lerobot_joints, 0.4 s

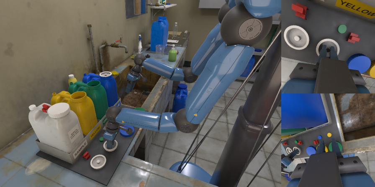R joints -11 16 94 6 -92 21, 570 -111 492, 29 19 -94, -11 -97 -23, 25. L joints 6 9 80 1 -78 0, 520 238 360, 20 2 -98, 11 -99 0, 14. Torso joints 826. Base. Camera 148 698 1039, 33 -78 -53, -93 -38 -1
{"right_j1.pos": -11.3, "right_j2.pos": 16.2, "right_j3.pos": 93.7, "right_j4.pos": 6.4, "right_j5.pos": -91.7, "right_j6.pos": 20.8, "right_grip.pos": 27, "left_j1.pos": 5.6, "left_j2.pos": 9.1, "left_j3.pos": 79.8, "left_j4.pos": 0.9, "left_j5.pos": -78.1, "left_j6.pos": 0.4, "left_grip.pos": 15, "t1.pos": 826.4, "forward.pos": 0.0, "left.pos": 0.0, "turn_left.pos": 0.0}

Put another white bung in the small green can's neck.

{"right_j1.pos": -11.3, "right_j2.pos": 16.3, "right_j3.pos": 93.6, "right_j4.pos": 6.4, "right_j5.pos": -91.6, "right_j6.pos": 20.8, "right_grip.pos": 27, "left_j1.pos": 4.1, "left_j2.pos": 11.0, "left_j3.pos": 92.9, "left_j4.pos": 1.7, "left_j5.pos": -91.9, "left_j6.pos": 2.2, "left_grip.pos": 0, "t1.pos": 826.5, "forward.pos": 0.0, "left.pos": 0.1, "turn_left.pos": 0.0}
